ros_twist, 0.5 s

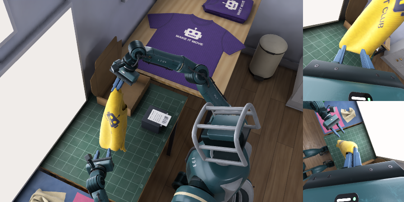R 539 -15 506, 25 42 -87, 97 -12 22, 3. L 519 140 227, 36 -84 -40, -82 -49 29, 44. Base. Camera 67 729 1579, 23 -56 -79, -89 -45 6

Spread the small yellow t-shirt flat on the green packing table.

right_twist: {linear: {x: 0.000, y: 0.000, z: 0.000}, angular: {x: 0.00, y: 0.00, z: 0.00}}
right_gripper: {position: 0.000}
left_twist: {linear: {x: -0.029, y: 0.052, z: 0.018}, angular: {x: 0.00, y: 0.00, z: 0.00}}
left_gripper: {position: 0.044}
cmd_vel: {linear: {x: 0.000, y: 0.000}, angular: {z: 0.000}}
